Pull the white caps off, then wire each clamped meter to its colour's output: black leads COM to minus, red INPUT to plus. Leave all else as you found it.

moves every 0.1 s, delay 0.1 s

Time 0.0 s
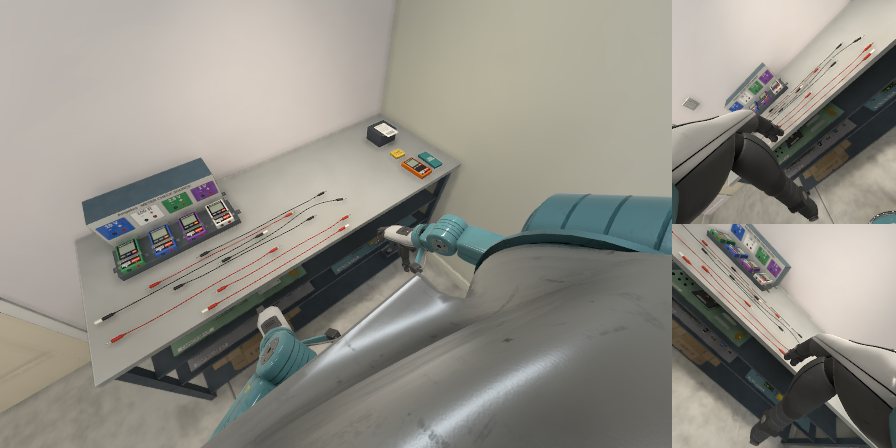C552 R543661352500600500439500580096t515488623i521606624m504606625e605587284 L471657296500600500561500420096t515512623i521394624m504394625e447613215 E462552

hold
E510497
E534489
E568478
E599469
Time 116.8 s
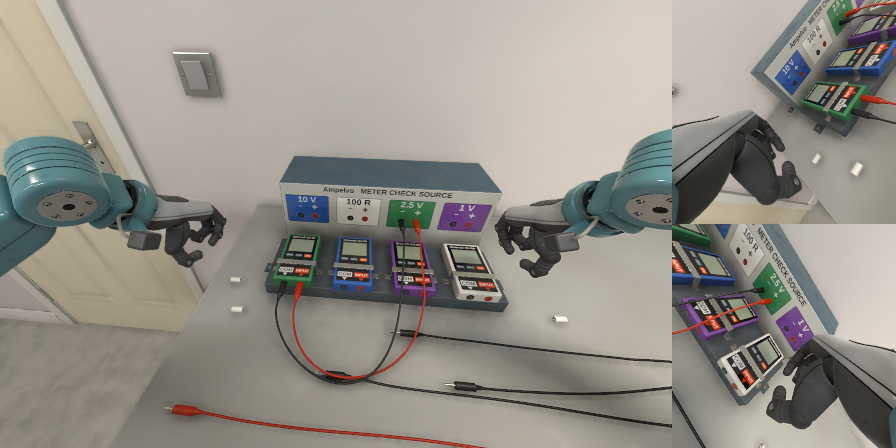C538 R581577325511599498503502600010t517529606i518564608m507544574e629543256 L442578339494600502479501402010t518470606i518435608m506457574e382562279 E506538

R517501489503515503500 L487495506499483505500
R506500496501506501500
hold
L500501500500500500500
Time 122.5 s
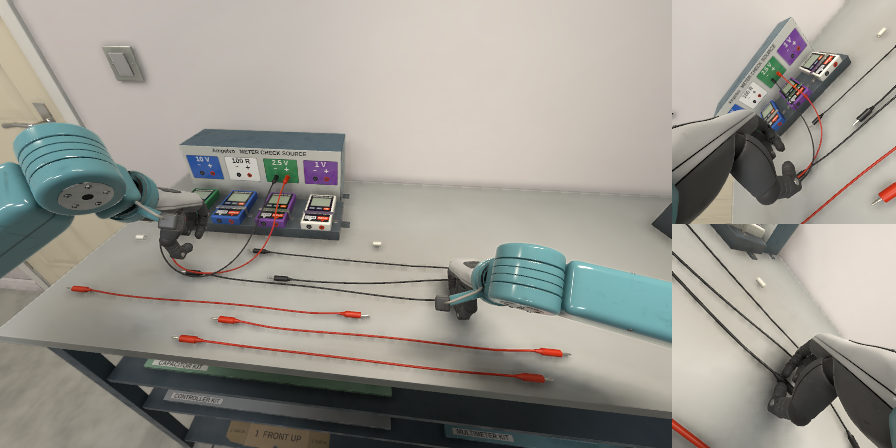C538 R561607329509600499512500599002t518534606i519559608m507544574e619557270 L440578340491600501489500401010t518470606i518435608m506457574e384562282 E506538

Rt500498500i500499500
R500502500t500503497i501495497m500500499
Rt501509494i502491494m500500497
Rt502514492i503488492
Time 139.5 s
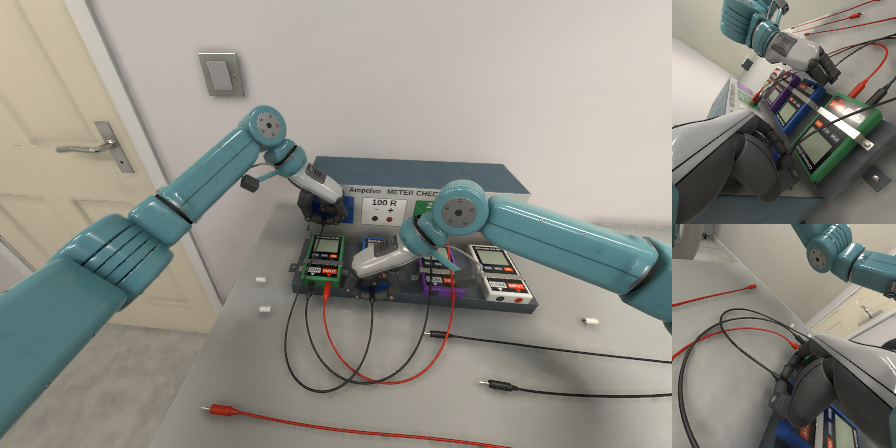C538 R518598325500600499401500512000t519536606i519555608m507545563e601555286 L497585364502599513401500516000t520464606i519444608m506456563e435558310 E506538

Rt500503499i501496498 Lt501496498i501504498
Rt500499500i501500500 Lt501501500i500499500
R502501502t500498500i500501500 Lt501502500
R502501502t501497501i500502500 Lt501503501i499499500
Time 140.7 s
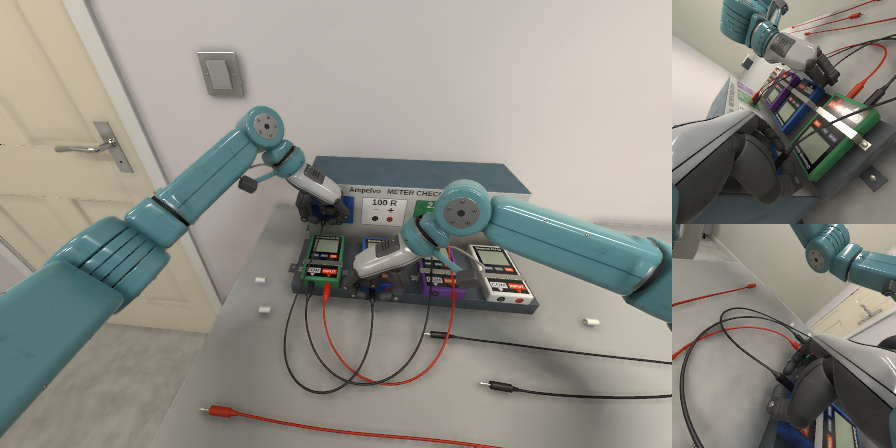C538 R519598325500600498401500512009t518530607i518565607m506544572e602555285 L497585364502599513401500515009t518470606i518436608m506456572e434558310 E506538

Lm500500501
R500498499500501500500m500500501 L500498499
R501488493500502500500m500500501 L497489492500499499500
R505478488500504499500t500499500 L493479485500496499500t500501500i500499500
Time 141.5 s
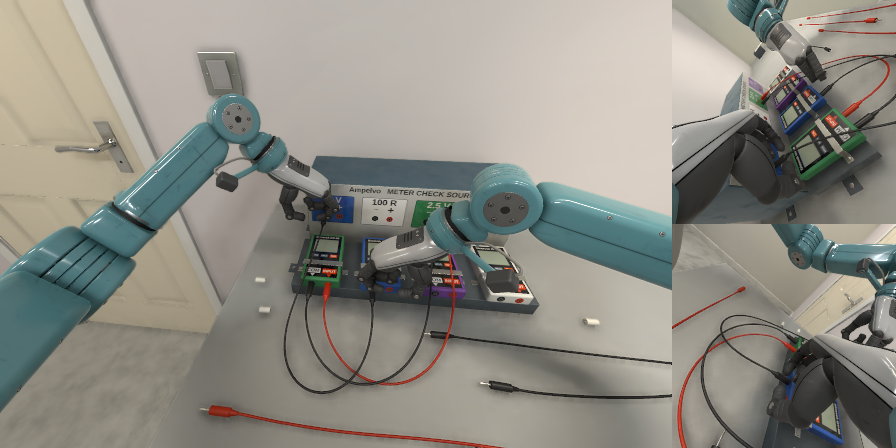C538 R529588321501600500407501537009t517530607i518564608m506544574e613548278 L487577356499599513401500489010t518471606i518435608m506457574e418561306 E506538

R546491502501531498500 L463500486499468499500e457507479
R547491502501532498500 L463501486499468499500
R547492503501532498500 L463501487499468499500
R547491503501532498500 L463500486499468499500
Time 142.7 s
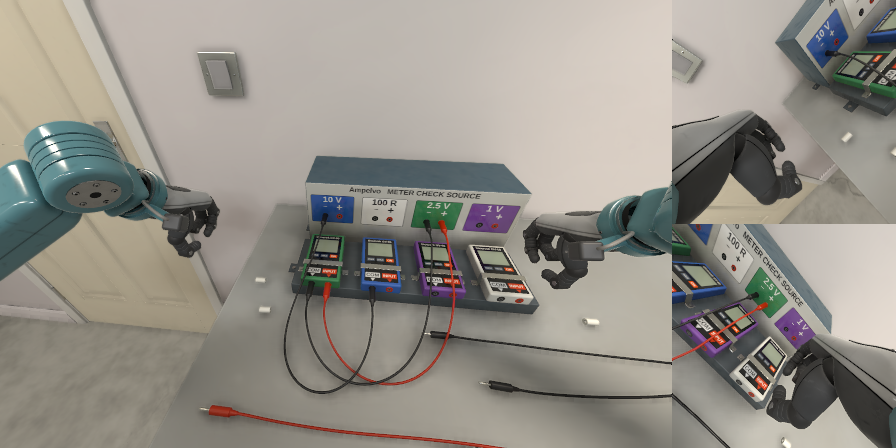C538 R586577323508600499512500599009t517529607i518564608m506544574e632541250 L441577340491600502488501401010t518471606i518435608m506457574e385561283 E506538

hold
hold
hold
hold
hold
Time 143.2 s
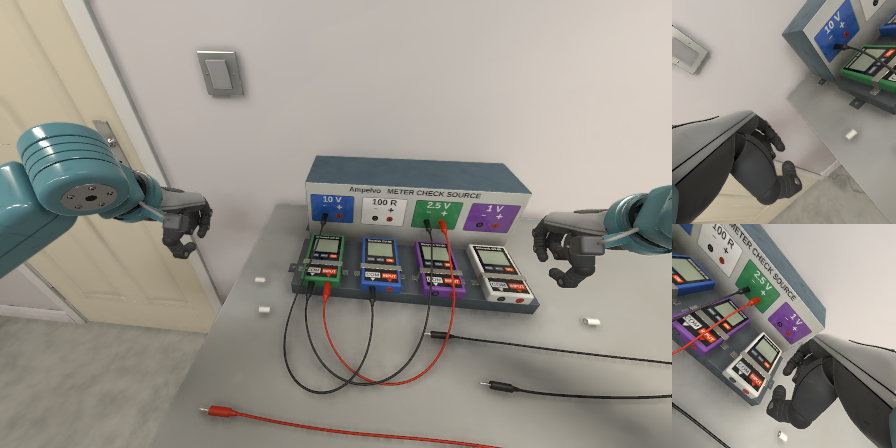C538 R586577323509600499513500599009t517529607i518564608m506544574e632540249 L441577340491600502489501401010t518471606i518435608m506457574e385561283 E506538

R499501501 L501501500
hold
L501500499
hold
hold
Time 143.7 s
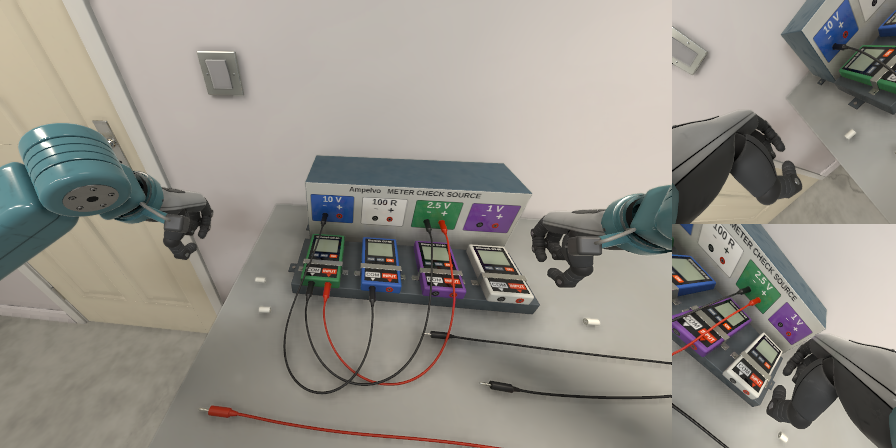C538 R586577323509600499513500599009t517529607i518564608m506544574e632540250 L442577339491600502489501401010t518471606i518435608m506457574e385561283 E506538

B497498500
B488495500
B476490500
L500499498500500500500 B464486500
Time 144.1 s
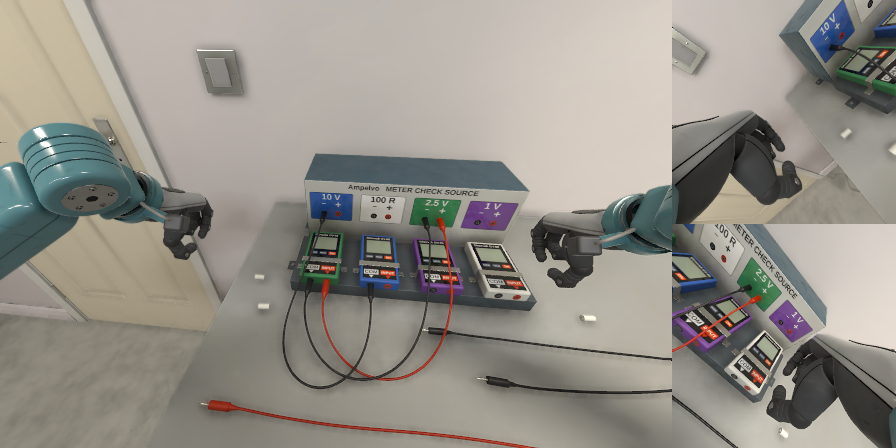C538 R586577323509600498513501599009t517529607i518564608m506544574e632540249 L442577339491600502489501401010t518471606i518435608m506457574e385561283 E506538

B455482500
B448479500
L501499499 B444477500
B443476500
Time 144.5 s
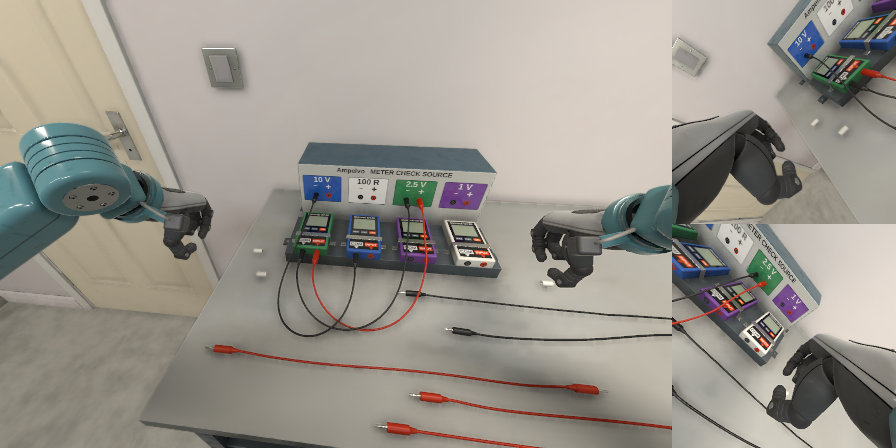C538 R586577323509600499513500599009t517529607i518564608m506544574e632540250 L442577339491600502489501401010t518471606i518435608m506457574e385561283 E506538

B445477500
B450480501
B458483501
B468487500
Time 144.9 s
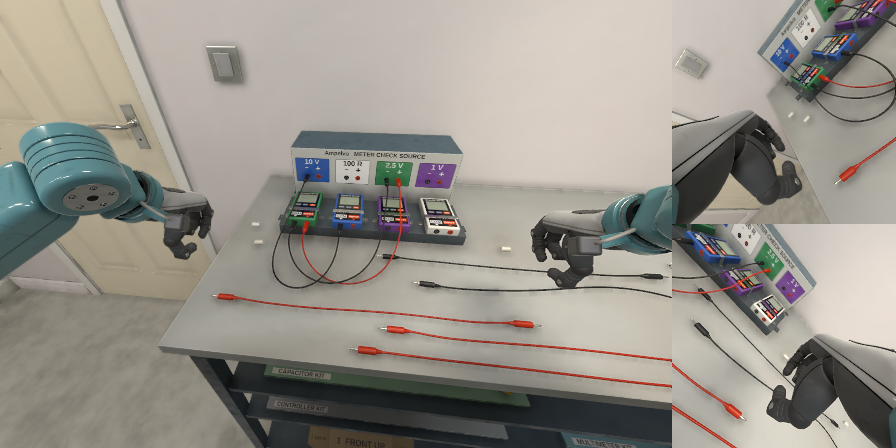C538 R586577323509600499513500599009t517529607i518564608m506544574e632540250 L442577340491600502489501401010t518471606i518435608m506457574e385561284 E506538

B479492500
B491496500
hold
hold
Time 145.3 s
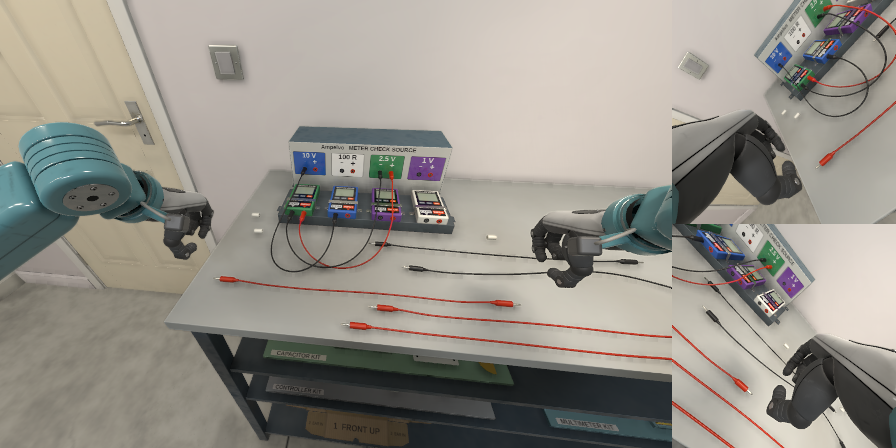C538 R586577323509600499513500599009t517529607i518564608m506544574e632540250 L442577339491600502489501401010t518471606i518435608m506457574e385561283 E506538

hold
hold
hold
hold
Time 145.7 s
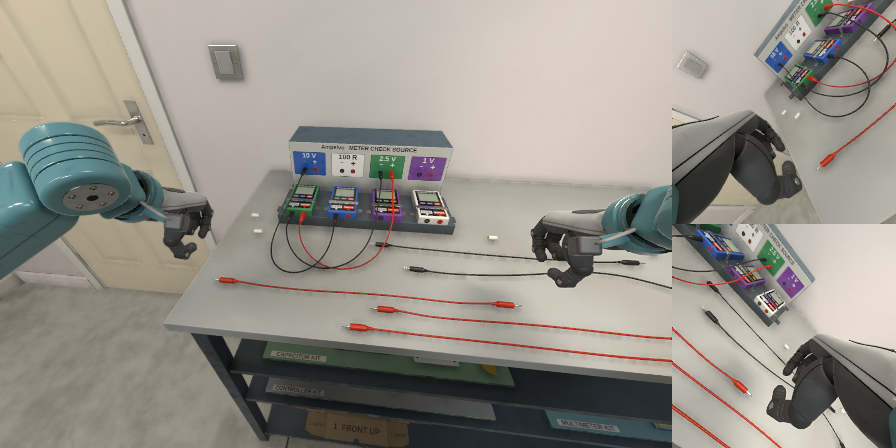C538 R586577323509600499513500599009t517529607i518564608m506544574e632540250 L442577339491600502489501401010t518471606i518435608m506457574e385561283 E506538

R500521503 L501520503
R501540505 L502540506500501500500
R501546505500499500500 L502546508
R501539504 L502539507
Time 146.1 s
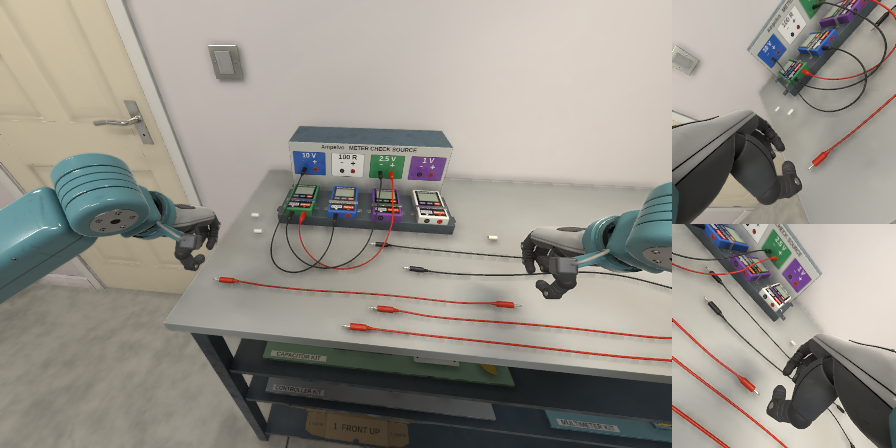C538 R586590325509600498512500599009t517529607i518564608m506544574e632545250 L442590341491600501488500401010t518471606i518435608m506457574e385566280 E506538

R501528503 L501527504
R500517502 L501517502
R500507501 L500507501
R500502500 L500502500499501500500
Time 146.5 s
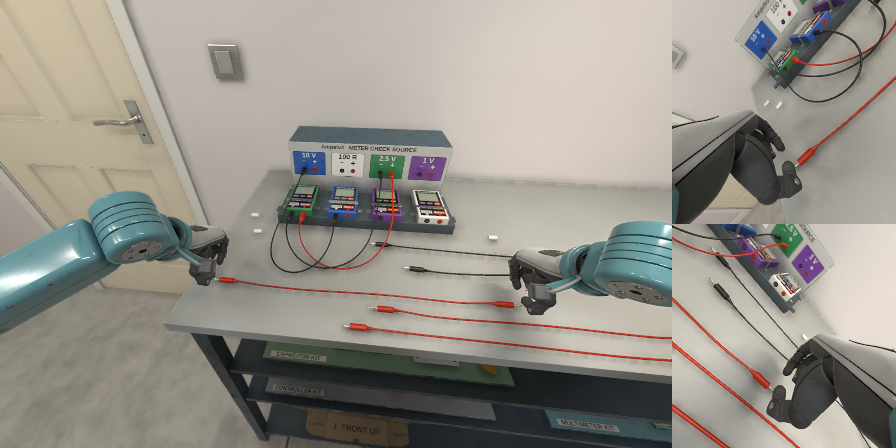C538 R586598326509600499512500599009t517529607i518564608m506544574e632548250 L443598343491600502488500401010t518471606i518435608m506457574e385569279 E506538

L500500500
L501500500500500499500
hold
hold
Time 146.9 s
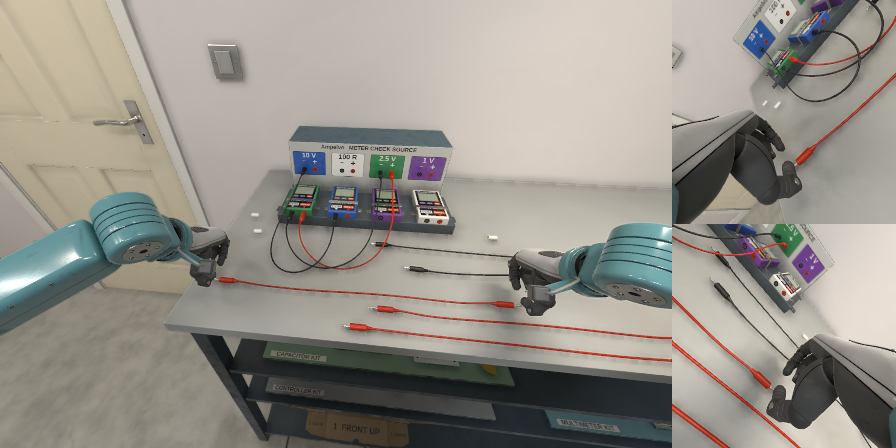C538 R586598326509600499512500599009t517529607i518564608m506544574e632548250 L443598343491600501488500401010t518471606i518435608m506457574e385569279 E506538

hold
hold
L499499501
R500500501
L499499501
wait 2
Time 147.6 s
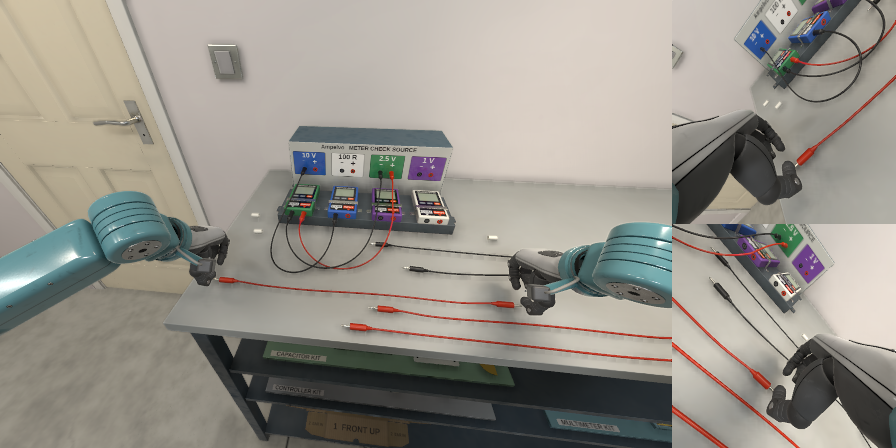C538 R586598326509600499512500599009t517529607i518564608m506544574e631548250 L443598343491600501488500401010t518471606i518435608m506457574e385569279 E506538

hold
R492509501 L508510499
R484517501500499500500 L516519498500500501500
R485519501 L515521498
R491515501t500503500i500497500 L509515499t500497500i500503500
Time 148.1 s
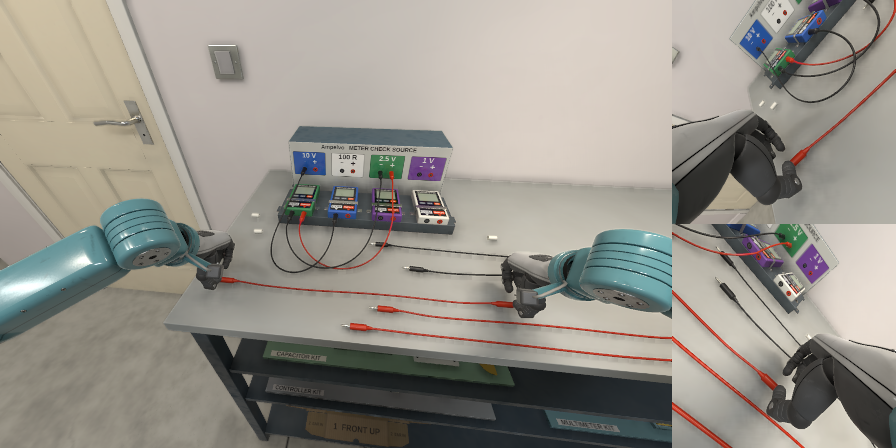C538 R582603326509600499511500599009t517529607i518564608m506544574e630550253 L447603342491600501488500401010t518471606i518435608m506457574e388573280 E506538

R496509500t500505500i500495500e499500503 L504509499t499495500i500505500
R499504500
R501501500i500495500 L500502500t500497500i501505500
R501501500t500502500 Li500505500
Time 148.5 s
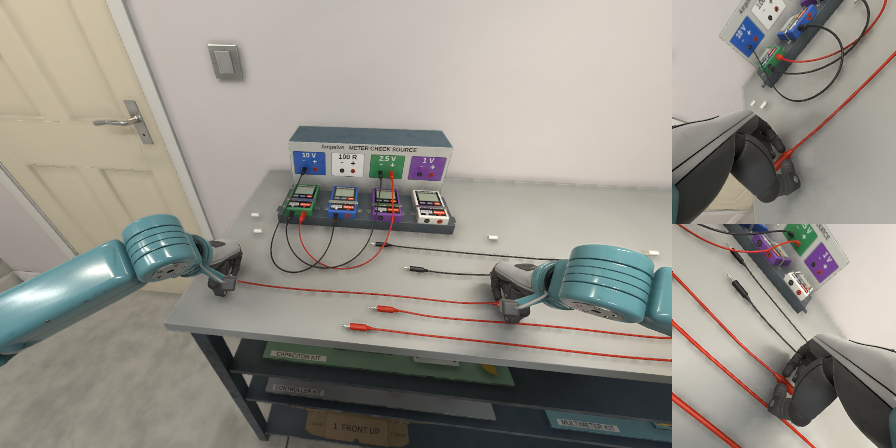C538 R581606326509600499511500599003t518534607i518560608m506544574e629550254 L448606342491600501488500401004t517466606i518439608m506457574e388574280 E506538

R500502500i501495500 Lt500499500i500505500
Rt500499499i500498499 L500502500t500501500i500501500
Rt501505496i501493496m500500497 Lt501497498i501504498m500500499
Rt501511493i502489493 Lt501491495i502508495m500500497
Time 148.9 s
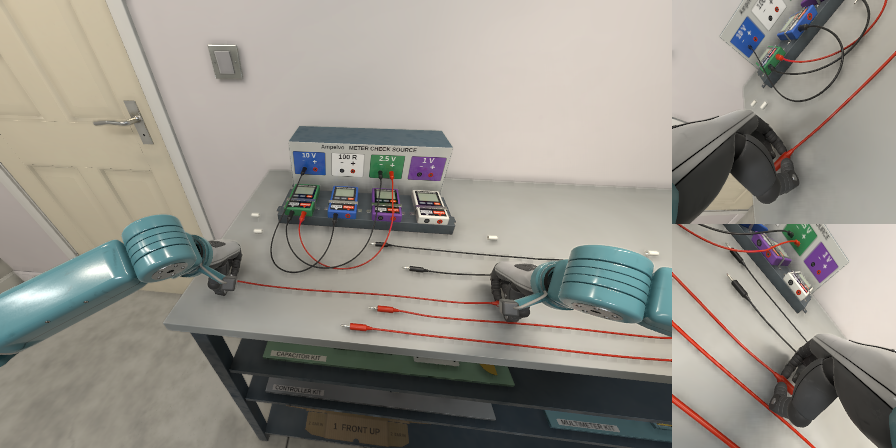C538 R581606327509600499511500599002t517534607i518557608m506544574e629551254 L448606342491600501488500401002t518466606i518443608m506457574e388574280 E506538

Rt502513493i503489493m500500497 Lt502487492i503512492
Rt502514493i503487493m500500497 Lt501488493i502511493m500500497
Rm500500497 Lt501487494i502513493m500500497
Rm500500497 Li503513493m500500497
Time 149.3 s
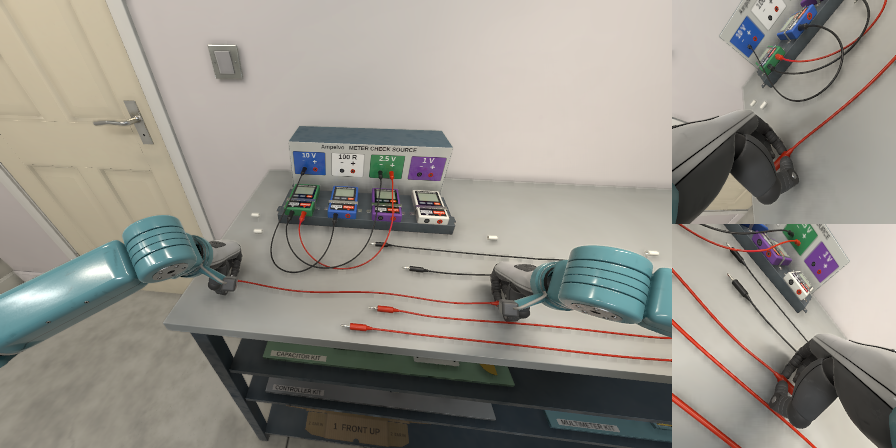C538 R581606326509600499511500599000t518536605i519556607m507544570e629551254 L448606342491600501488500401000t518464605i519444607m507457570e388574280 E506538

Rm500500497 Lm500500497
Lm500500497
Rm500500497
Lm500500497
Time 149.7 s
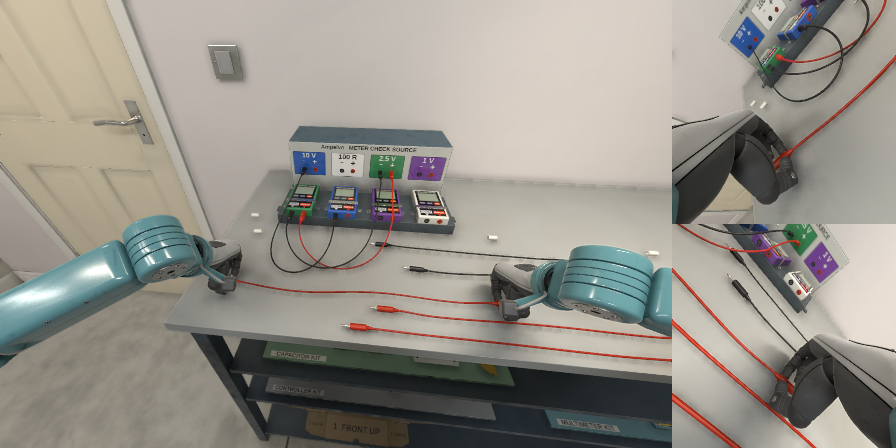C538 R581606326509600499511500599000t518536605i519556607m507544567e629551254 L448606342491600501488500401000t518464605i519444607m507456566e388574280 E506538

R500491500m500500497 L500492500
R499474500 L501474500
R497460500500499500500 L503460500500501500500m500499498
R496457499500497500500t501513493i503487491m500501499 L504457498500502500500e502482513
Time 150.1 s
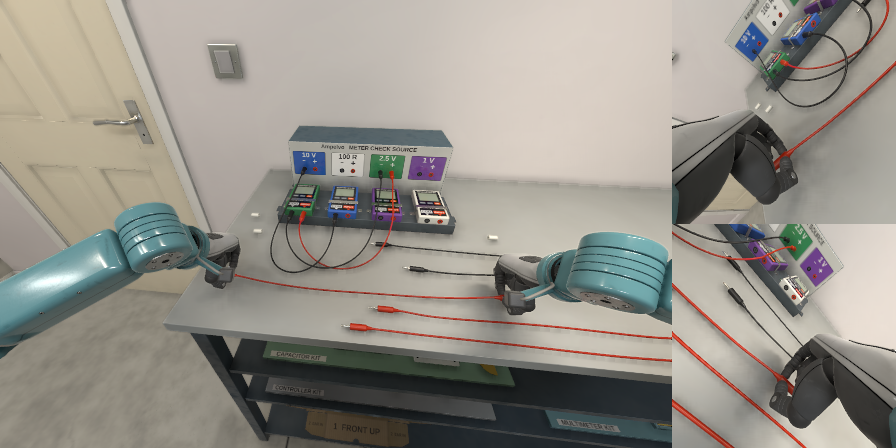C538 R580597326509600499511500599000t518536605i519556608m507544564e630548254 L449597342491600501487500401000t518464605i519444608m507456564e389571283 E506538

R495461497500494500500 L504461495500506500500
R493467494500488501500 L504467492499512499500
R491474490499481501500 L504474488498519499500
R490480487499476501500 L505480484498525499500
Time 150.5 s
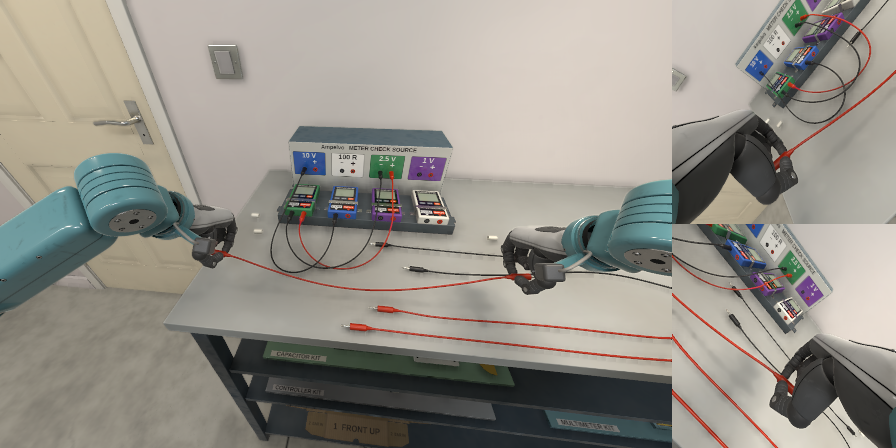C538 R577583324508600500494500600000t518536605i519556608m507545563e631543252 L451583339492600502471499404000t518464605i519444608m507455563e388565285 E506538

R489484484499472502500 L506485482499528499500
R488486483498470502500 L506487481498530498500
R487487483498469502500 L506487480498531498500
R487487484499469502500 L506487481498531499500
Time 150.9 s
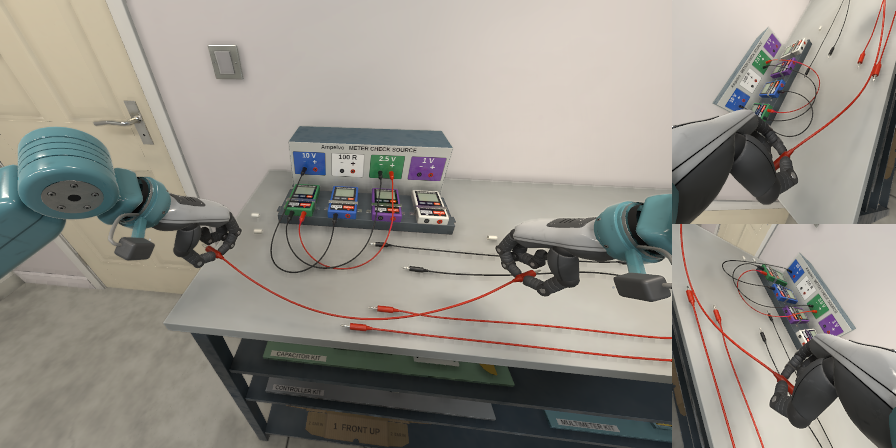C538 R572577317506600501453502588000t518536605i519556608m507545563e633541246 L453577331494600503433498425000t518464605i519444608m507455563e383561281 E506538

R488487484499469502500 L506487480498531499500
R488488483498468501500e500496501 L506487480498531499500
R487488483498468501500e498496506 L505487481498531498500
R487487483499469502500e496497509 L506488481498531499500
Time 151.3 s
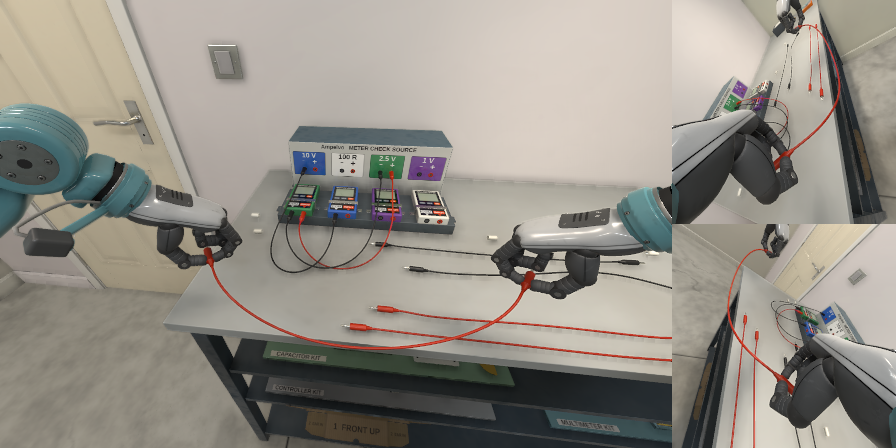C538 R566571310503600501419502558000t518536605i519556608m507545563e633540246 L456571322497600502407498462000t518464605i519444608m507455563e383560281 E506538

R488487484499470502500e495498512 L506488481498531499500
R489488484498470501500e495498514 L506488481498529499500
R491491487498475501500 L505490485498524499500
R493493491499483501500 L503493490498517499500
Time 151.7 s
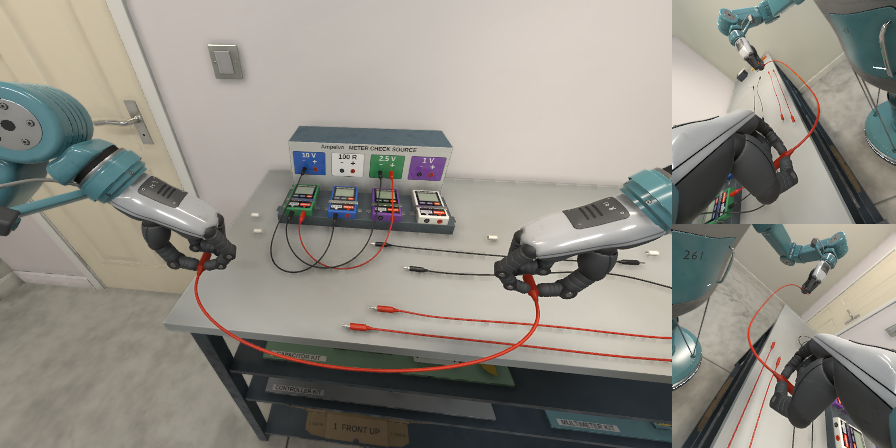C538 R562566303500600500402500520000t518536605i519556608m507545563e631539251 L458566315500600501400500503000t518464605i519444608m507455563e387560286 E506538

R496496495500491501500 L502497494499510500500
R498499498499496500500
hold
hold
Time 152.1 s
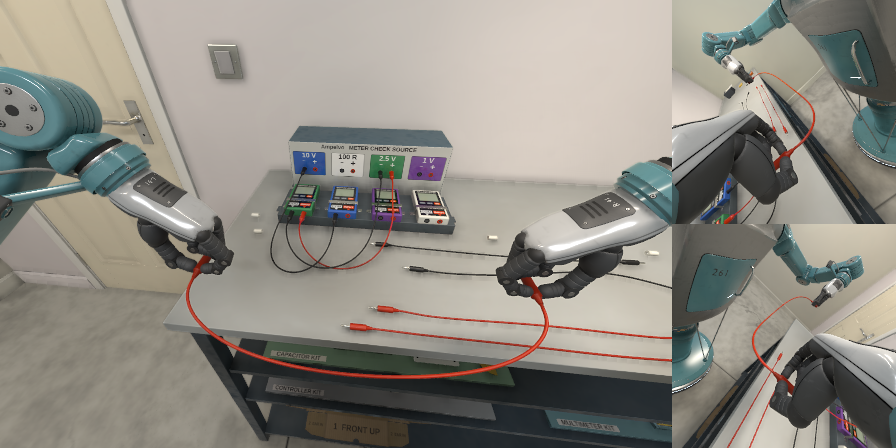C538 R560565302500600500401500511000t518536605i519556608m507545563e630539253 L458565313500600500401500512000t518464605i519444608m507455563e389560288 E506538

hold
Rt501512494i503486491 B504501500
B513503500
Lt502488494i503514491 B525506500
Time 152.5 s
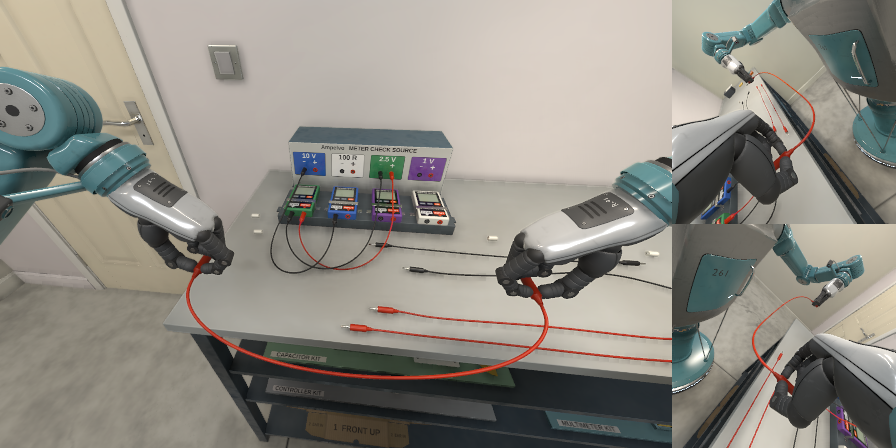C538 R560565302500600500401500512000t518536605i519556608m507545563e630539254 L458565313500600501401500511000t518464605i519444608m507455563e389560288 E506538

R500501502500500500500 B538509500
R500501502 B548512500
B555514500
B559515500
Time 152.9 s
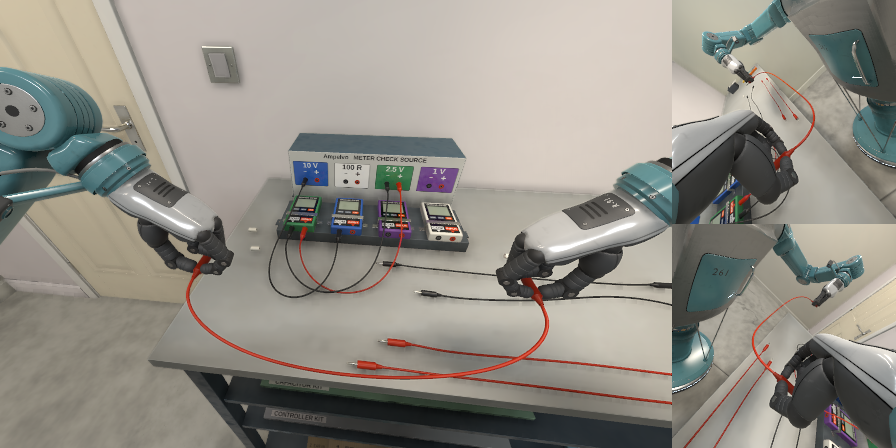C538 R561565302500600500401500512000t518536605i519556608m507545563e630539253 L458565313500600500401500511000t518464605i519444608m507455563e389560288 E506538

B560515500
B557514499
B551512499
B542510500
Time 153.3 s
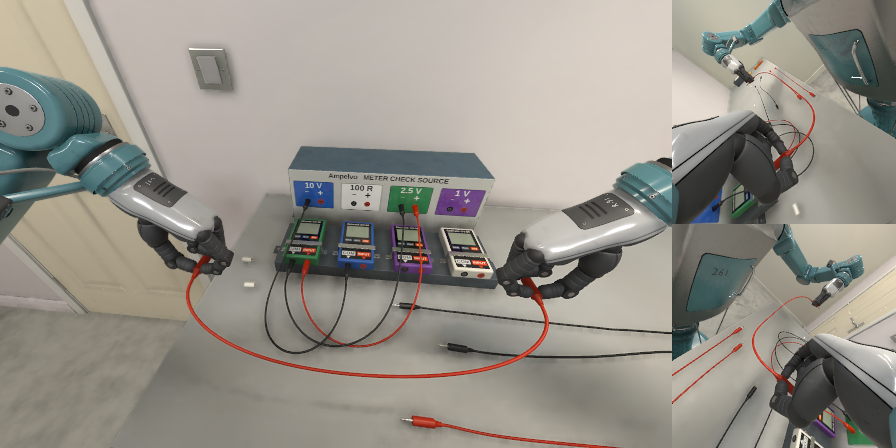C538 R561565302500600500401500512000t518536605i519556608m507545563e630539253 L458565313500600500401500511000t518464605i519444608m507455563e389560287 E506538

B531508500
L500499498 B518505500
hold
hold
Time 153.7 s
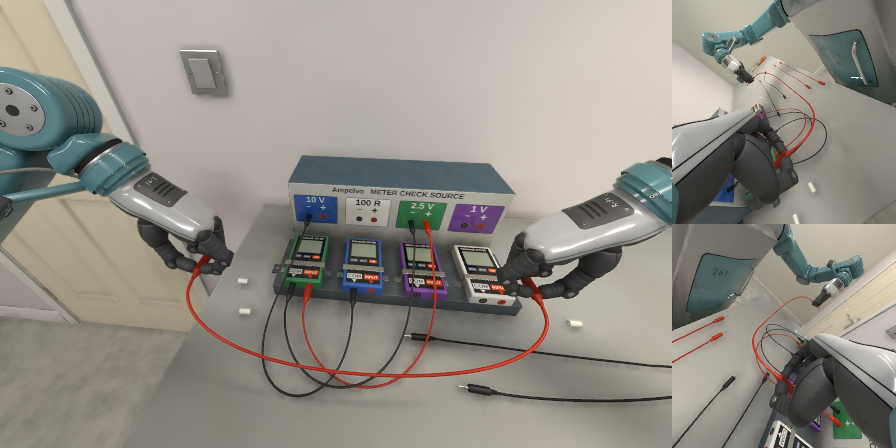C538 R561565302500600499401500512000t518536605i519556608m507545563e630539253 L458565313500600500401500511000t518464605i519444608m507455563e389560287 E506538

hold
hold
hold
hold
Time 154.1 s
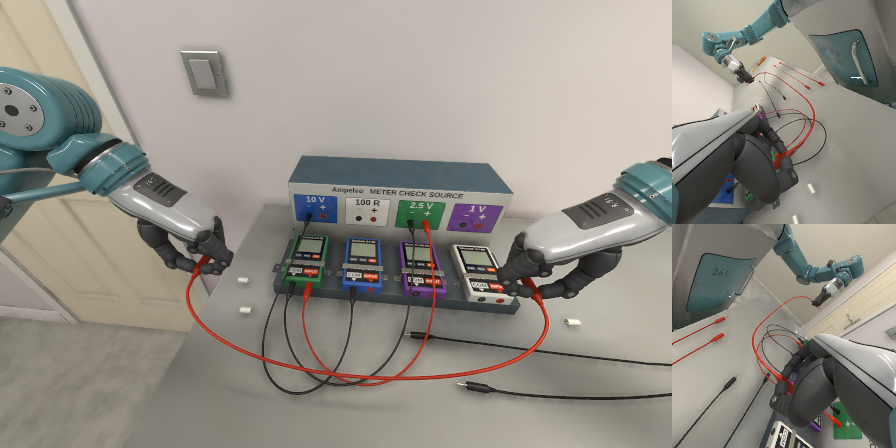C538 R561565302500600500401500512000t518536605i519556608m507545563e630539253 L458565313500600500401500511000t518464605i519444608m507455563e389560287 E506538

hold
hold
hold
hold
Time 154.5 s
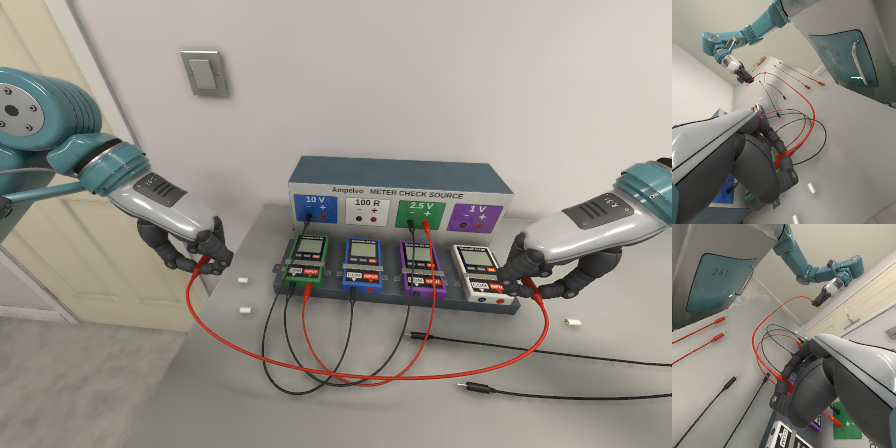C538 R561565302500600500401500512000t518536605i519556608m507545563e630539253 L458565313500600500401500511000t518464605i519444608m507455563e389560288 E506538

hold
hold
hold
R479512504502500507500t501512495i503486490 L517506513501501509500
R459524509503499514500 L535513526502501518500e543487541
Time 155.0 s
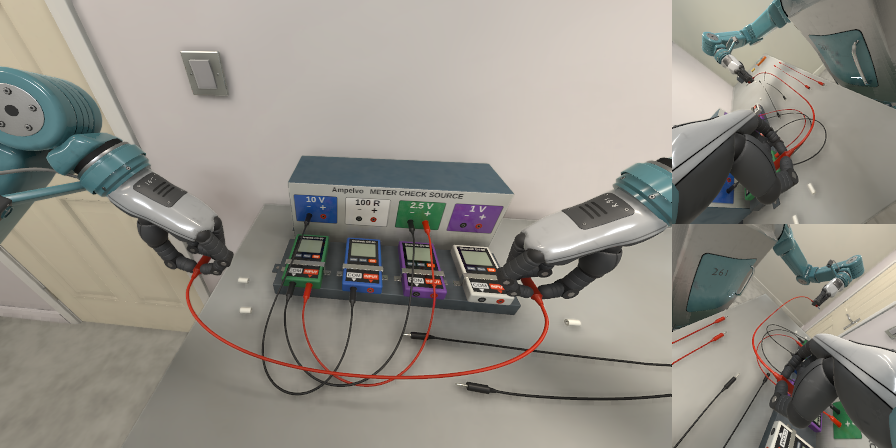C538 R560565302499600500401499512000t518536605i519556608m507545563e630541254 L459566314498600500401498511000t518464605i519444608m507455563e392560291 E506538

R451530512503499517500 L545516533503502522500e550474543
R451529511504499517500 L543516534503502521500e551471536
R451528509504499515500 L539515535503501518500e551473529
R454528510503499512500 L538515539503501514500e551477522
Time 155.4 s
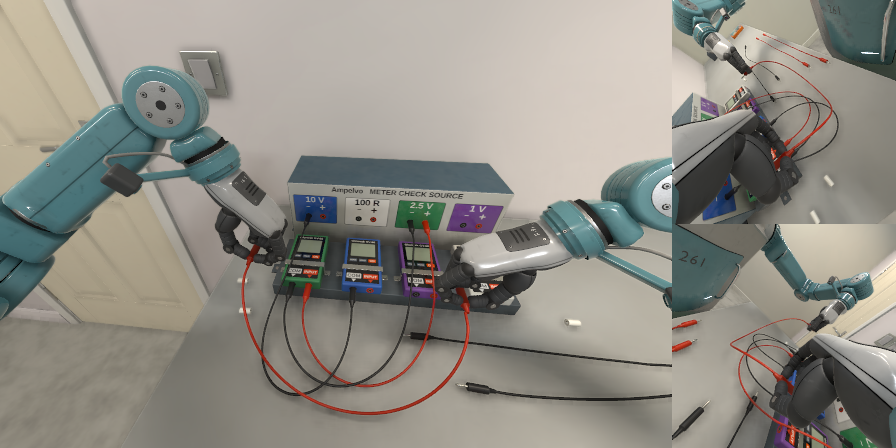C538 R539577307476597505403476509000t518536606i519556608m507545563e626550261 L475572327469595504406469514000t518464605i519444608m507455563e414549307 E506538

R458527512502500508500 L535514544502501509500e551482517
R462525512502500505500 L531513545502500506500
R469524512 L525514542
R476523512 L520514537
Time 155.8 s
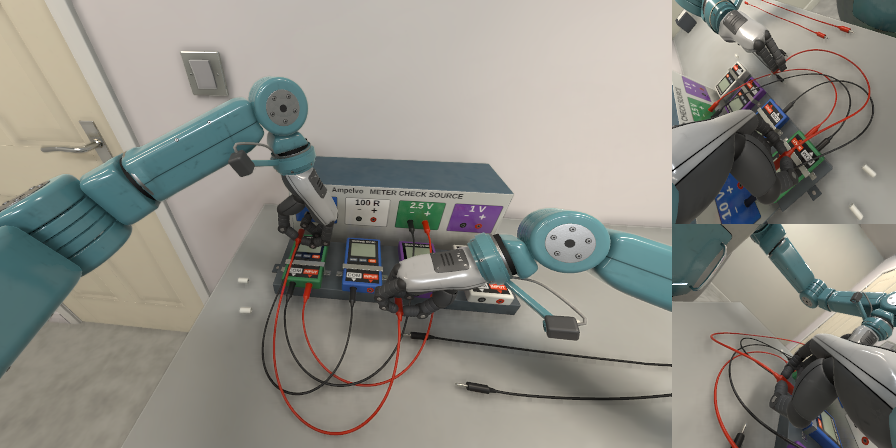C538 R521588312467594507406466508000t518536606i519556608m507545563e618557271 L489578345457590506411456513000t518464605i519444608m507455563e435544312 E506538

R485519510 L513514528t502488495i503514490
R492516509 L508513519
R497511507 L504511511
R500507504 L502507506
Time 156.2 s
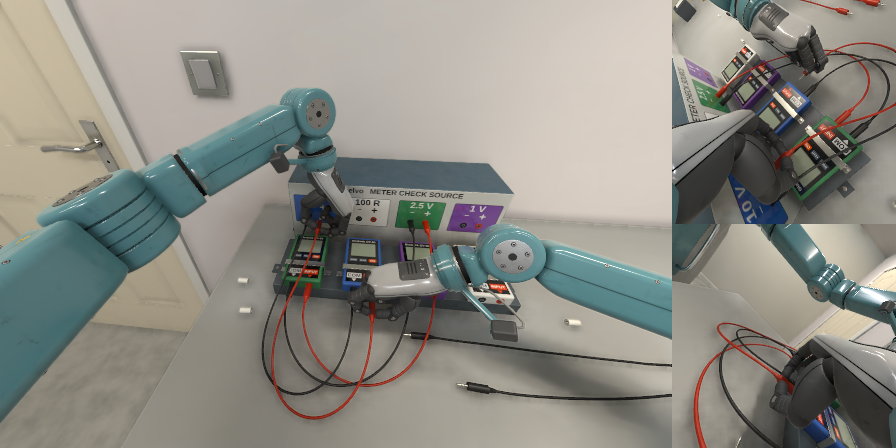C538 R516596317466594507406466508000t518536606i519556608m507545563e614561274 L494583355457590506411456513000t519464606i519444607m507455563e444544312 E506538

R500503502 L500503503
hold
hold
hold
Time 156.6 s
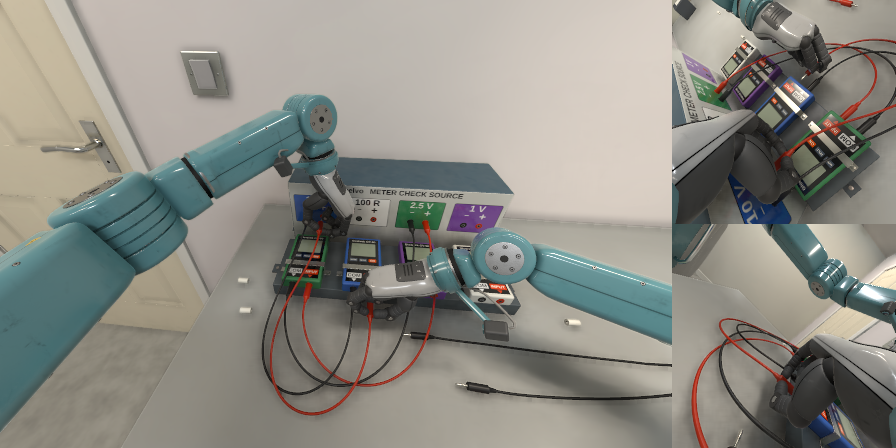C538 R516597317466594507406466508000t518536606i519556608m507545563e613562274 L494584356457590507411456513000t519464606i519444607m507455563e444544312 E506538

hold
L500500499
R501499499
L500500499
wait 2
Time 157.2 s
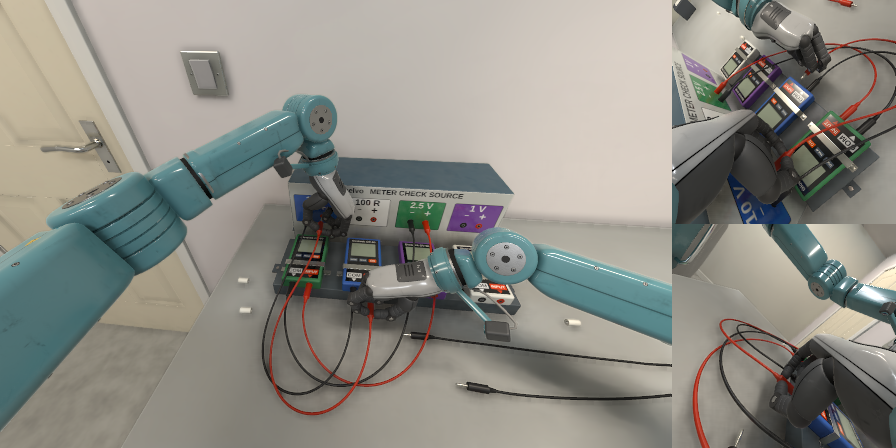C538 R516597317466594507406466508000t518536606i519556608m507545563e614562274 L494584356457590507411456513000t519464606i519444607m507455563e444544312 E506538

hold
R500501501499500500500 L501500501499501500500
R500501503 L501500503499503500500
R500500505 L501500505499504500500
R500500505499499500500 L501501505
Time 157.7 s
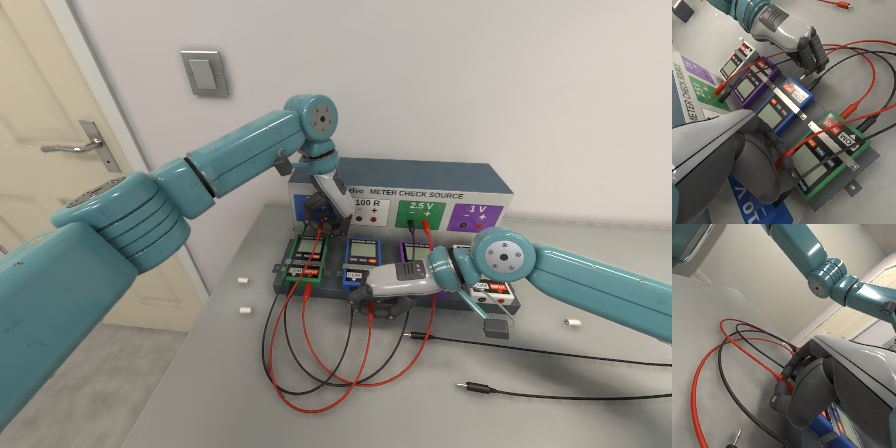C538 R516597318466594507406466508000t518536606i519556608m507545563e613562274 L495584357457590507412457517000t519464606i519444607m507455563e446544312 E506538

R500500505 L501500505
R500500505e499497502 L501500505
R500500504 L501500505
R501500505 L500500505502501500500
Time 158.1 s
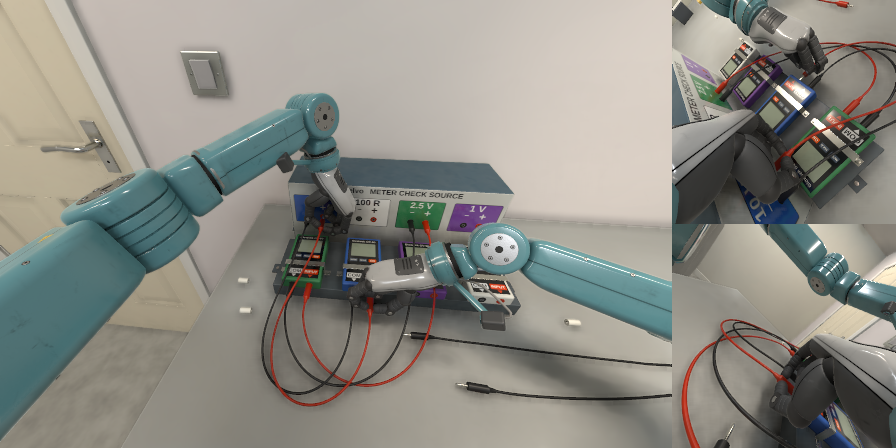C538 R516597320466594506406466508000t518536606i519556608m507545563e612561276 L495585359457590507412457517000t519464606i519444607m507455563e449543312 E506538

R501501504 L500500504503502499500
R500500503t501511495i503485489 L500500503503501499500t500488495
hold
L500500502
